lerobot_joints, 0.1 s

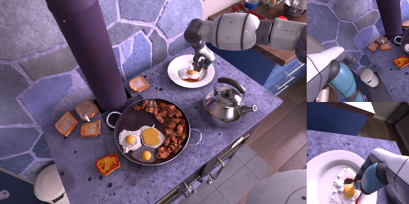R joints 144 46 -124 79 101 -93 153, 812 -416 64, 18 26 -95, -56 -77 -31, 0, tips 21 48 153, 25 65 155, 9 56 78. L joints 44 84 31 123 89 -99 30, 515 481 334, 0 0 -100, -100 0 0, 119, tips 21 14 152, 30 -130 154, 6 -130 154. Torso joints 368. Base. Camera 268 185 839, 52 -28 -80, -56 -82 -7
{"right_j1.pos": 144.0, "right_j2.pos": 45.9, "right_j3.pos": -123.9, "right_j4.pos": 79.4, "right_j5.pos": 100.7, "right_j6.pos": -93.3, "right_j7.pos": 153.4, "right_grip.pos": 0, "right_thumb_x.pos": 20.6, "right_thumb_y.pos": 48.1, "right_thumb_z.pos": 153.1, "right_index_x.pos": 25.4, "right_index_y.pos": 65.4, "right_index_z.pos": 155.3, "right_middle_x.pos": 8.8, "right_middle_y.pos": 56.0, "right_middle_z.pos": 78.4, "left_j1.pos": 44.5, "left_j2.pos": 83.9, "left_j3.pos": 31.1, "left_j4.pos": 122.8, "left_j5.pos": 88.9, "left_j6.pos": -98.5, "left_j7.pos": 29.9, "left_grip.pos": 100, "left_thumb_x.pos": 21.4, "left_thumb_y.pos": 13.5, "left_thumb_z.pos": 151.9, "left_index_x.pos": 29.9, "left_index_y.pos": -129.6, "left_index_z.pos": 153.6, "left_middle_x.pos": 5.7, "left_middle_y.pos": -130.1, "left_middle_z.pos": 154.5, "t1.pos": 368.4, "forward.pos": 0.0, "left.pos": 0.0, "turn_left.pos": 0.0}

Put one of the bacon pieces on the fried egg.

{"right_j1.pos": 143.6, "right_j2.pos": 45.9, "right_j3.pos": -124.2, "right_j4.pos": 79.5, "right_j5.pos": 100.5, "right_j6.pos": -92.5, "right_j7.pos": 153.6, "right_grip.pos": 0, "right_thumb_x.pos": 24.1, "right_thumb_y.pos": 69.1, "right_thumb_z.pos": 144.6, "right_index_x.pos": 29.1, "right_index_y.pos": 43.5, "right_index_z.pos": 145.8, "right_middle_x.pos": 8.8, "right_middle_y.pos": 55.5, "right_middle_z.pos": 79.9, "left_j1.pos": 44.5, "left_j2.pos": 84.1, "left_j3.pos": 31.1, "left_j4.pos": 122.7, "left_j5.pos": 89.0, "left_j6.pos": -98.5, "left_j7.pos": 29.9, "left_grip.pos": 100, "left_thumb_x.pos": 21.4, "left_thumb_y.pos": 13.5, "left_thumb_z.pos": 151.9, "left_index_x.pos": 29.9, "left_index_y.pos": -129.6, "left_index_z.pos": 153.6, "left_middle_x.pos": 5.7, "left_middle_y.pos": -130.1, "left_middle_z.pos": 154.5, "t1.pos": 367.2, "forward.pos": -0.1, "left.pos": 0.1, "turn_left.pos": 0.0}
